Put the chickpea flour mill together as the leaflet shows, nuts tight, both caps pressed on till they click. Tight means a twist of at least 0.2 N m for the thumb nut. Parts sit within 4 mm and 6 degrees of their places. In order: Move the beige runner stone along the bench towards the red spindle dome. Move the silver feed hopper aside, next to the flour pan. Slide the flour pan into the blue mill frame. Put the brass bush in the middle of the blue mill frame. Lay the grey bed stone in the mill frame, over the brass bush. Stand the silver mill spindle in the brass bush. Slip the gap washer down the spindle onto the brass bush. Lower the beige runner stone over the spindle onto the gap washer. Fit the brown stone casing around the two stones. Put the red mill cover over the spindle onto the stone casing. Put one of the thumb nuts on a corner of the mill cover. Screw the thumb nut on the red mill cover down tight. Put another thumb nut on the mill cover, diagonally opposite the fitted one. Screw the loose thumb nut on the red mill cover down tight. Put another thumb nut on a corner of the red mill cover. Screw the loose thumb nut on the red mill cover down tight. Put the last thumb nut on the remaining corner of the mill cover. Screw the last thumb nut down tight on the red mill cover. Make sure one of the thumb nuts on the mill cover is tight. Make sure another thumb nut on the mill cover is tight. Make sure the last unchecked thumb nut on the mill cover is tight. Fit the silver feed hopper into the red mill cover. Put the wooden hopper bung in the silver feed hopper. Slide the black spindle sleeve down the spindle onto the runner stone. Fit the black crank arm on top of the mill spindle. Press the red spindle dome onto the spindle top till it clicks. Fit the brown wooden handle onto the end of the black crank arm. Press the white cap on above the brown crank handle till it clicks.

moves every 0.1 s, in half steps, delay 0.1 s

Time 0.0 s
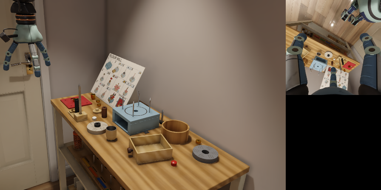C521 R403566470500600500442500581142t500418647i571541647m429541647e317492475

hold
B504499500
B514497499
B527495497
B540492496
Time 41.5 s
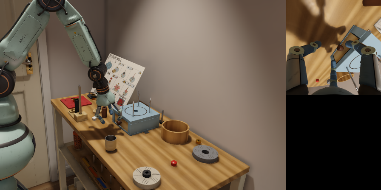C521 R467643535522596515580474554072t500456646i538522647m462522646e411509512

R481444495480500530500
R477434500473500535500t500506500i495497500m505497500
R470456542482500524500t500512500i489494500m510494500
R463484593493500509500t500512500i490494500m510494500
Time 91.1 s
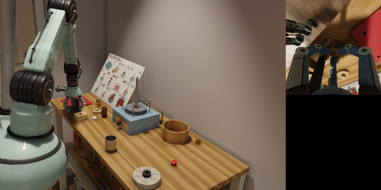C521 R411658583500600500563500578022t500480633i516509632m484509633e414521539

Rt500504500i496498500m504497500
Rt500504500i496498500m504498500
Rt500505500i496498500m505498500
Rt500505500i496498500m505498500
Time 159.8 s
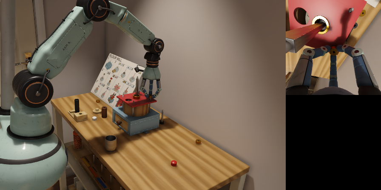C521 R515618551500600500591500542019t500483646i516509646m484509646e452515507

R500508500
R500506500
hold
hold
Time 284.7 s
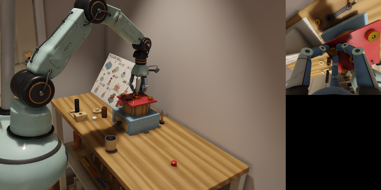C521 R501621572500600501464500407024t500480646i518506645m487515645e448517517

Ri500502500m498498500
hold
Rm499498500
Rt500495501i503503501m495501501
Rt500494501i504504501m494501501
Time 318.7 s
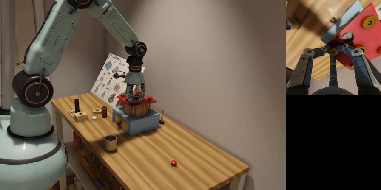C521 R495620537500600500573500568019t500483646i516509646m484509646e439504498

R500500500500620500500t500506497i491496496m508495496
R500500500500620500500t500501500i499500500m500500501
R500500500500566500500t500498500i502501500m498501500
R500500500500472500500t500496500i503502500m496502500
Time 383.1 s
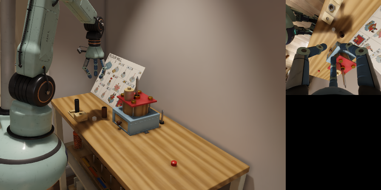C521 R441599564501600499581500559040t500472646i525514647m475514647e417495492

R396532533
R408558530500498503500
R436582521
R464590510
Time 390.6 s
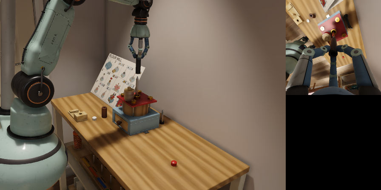C521 R498570554499600500591501459018t500482646i515508646m485509646e433501497

R499510502
R500510503
R499508502
R499510502
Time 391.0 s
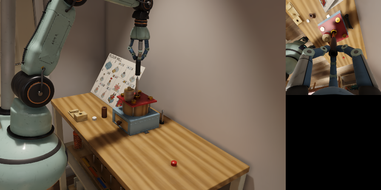C521 R498572554498600499591501459018t500482646i515508646m485509646e434501498

R500510500
R500510500
R500510500
R500510500
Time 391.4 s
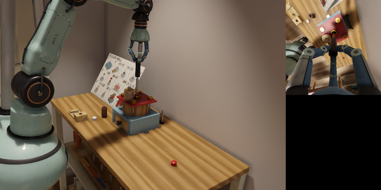C521 R498574554498600499591501459018t500482646i515508646m485509646e434502498

R500510500
R500512500i486490492m517492490
R500510500
R500508500
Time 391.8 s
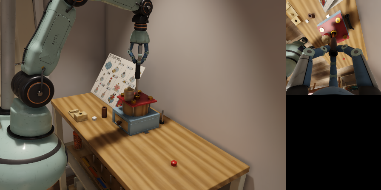C521 R498577554498600499591501459018t500482646i515508646m485509646e435502498

R500506500
hold
hold
hold
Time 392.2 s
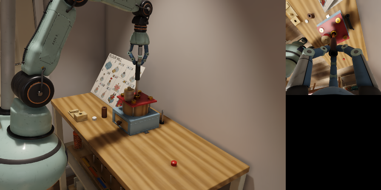C521 R498578554498600499591501459018t500482646i515508646m486509646e435502498

R500514500
R501530498
R501544498i484491492m516491491
R501552498
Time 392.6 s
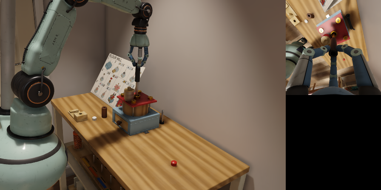C521 R498581554498600499591501459018t500482646i515508646m486509646e435502499

R501556498
R501554498
R500548500
R500536500
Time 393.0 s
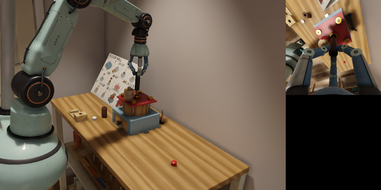C521 R498593554498600499591501459018t500483646i515508646m486509646e437504500

R500520500
hold
hold
hold
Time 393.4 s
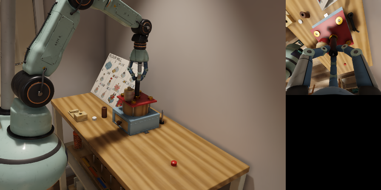C521 R498598554498600499591501459018t500483646i515508646m486509646e438504501

hold
R500502500
R500504500
R499508502
R499510502i484491491m515490491
R500512500
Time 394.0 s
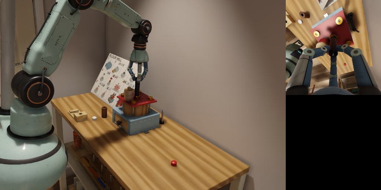C521 R498599554498600499591501459018t500483646i515508646m486509646e439504502

R500500500
hold
hold
hold
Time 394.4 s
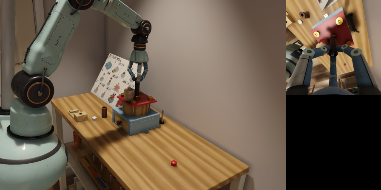C521 R498599554498600499591501459018t500482646i514508646m485508646e439505502

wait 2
R503502500
hold
R502502501
R499502502
R497502500
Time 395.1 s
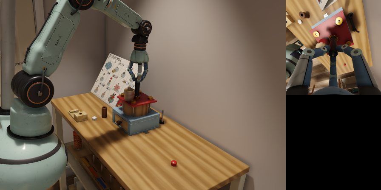C521 R499599554498600499591501459018t500482646i514508646m485508646e439505502

R497502500i486491492m517492491
R498502499
R498502496
hold
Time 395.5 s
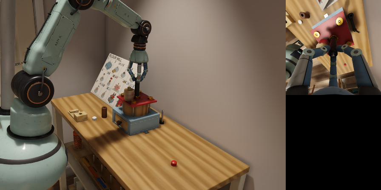C521 R498599554498600499591501459018t500482646i515508646m485508646e439505502

R501502496
R504502498
hold
R503502500
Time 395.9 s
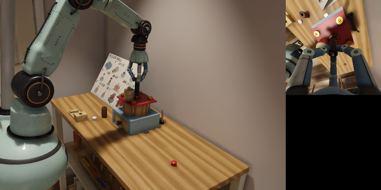C521 R498599554498600499591501459018t500482646i515508646m485509646e438504501

R503502502
hold
R500502503
R499502502
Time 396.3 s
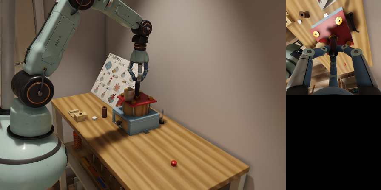C521 R499599554498600499591501459018t500483646i515508646m485509646e439505502

R497502500
hold
hold
hold
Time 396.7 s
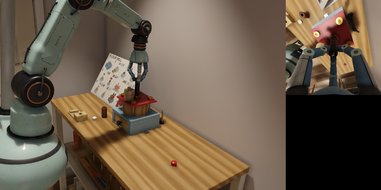C521 R498599554498600499591501459018t500483646i515508646m485509646e439505502

R500504500
R500508500
R500512500
R500500500
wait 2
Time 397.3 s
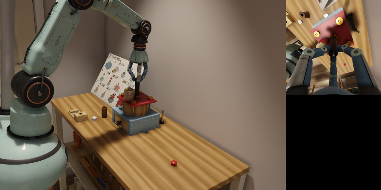C521 R498599554498600499591501459018t500483646i515508646m485509646e439505502

hold
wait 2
R504502501
hold
R500504503
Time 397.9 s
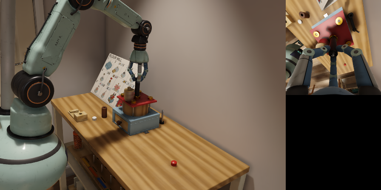C521 R499599554498600499591501459018t500483646i515508646m485509646e439505502

hold
R498502503
R497502500
R497502498
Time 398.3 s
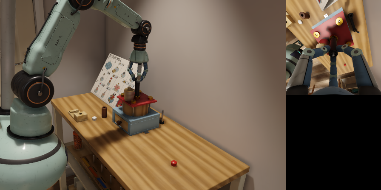C521 R498599555498600499591501459018t500483646i515508646m485509646e439505502

R498502496
R499502494
R502502494
R504504495
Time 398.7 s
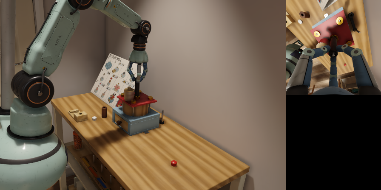C521 R498599554498600499591501459018t500483646i515508646m485509646e438504502

R506504499i485491492m515491492
hold
R503504502
R502504504
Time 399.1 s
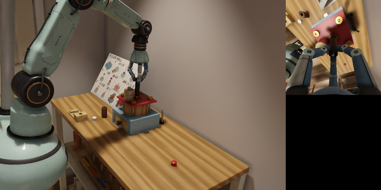C521 R499599554498600499591501459018t500483646i515508646m485509646e439505502

R501504506
R499504502
R497502500
R498502499
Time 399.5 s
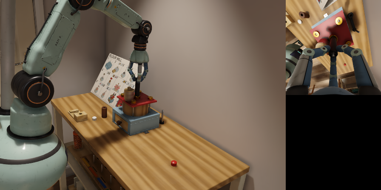C521 R499599554498600499591501459018t500483646i515508646m485509646e439505502

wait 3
R500506500
R500508500
R500512500
R500500500
hold
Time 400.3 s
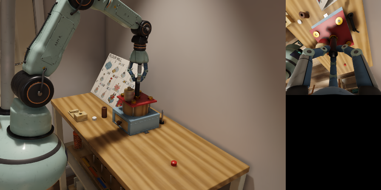C521 R498599554498600499591501459018t500483646i515508646m485509646e439505502

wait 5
R500502500i485490492m516491491
R500504500
hold
hold
R500502500
R500500500
R502500501
hold
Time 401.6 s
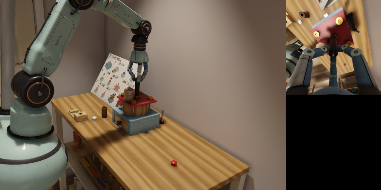C521 R498599554498600499591501459018t500483646i515508646m485509646e439505502

R501498498
hold
R501502498
R500504500
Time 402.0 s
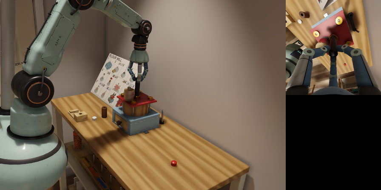C521 R499599554498600499591501459018t500483646i515508646m485509646e439505502

R500504500
hold
R500504500
R497502500
R496500499
hold
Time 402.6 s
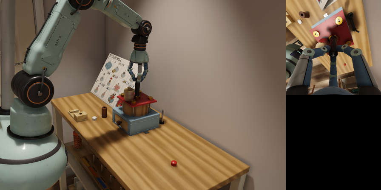C521 R499599554498600499591501459018t500483646i515508646m485509646e439505502

hold
R499498502
R499500502
R499502502
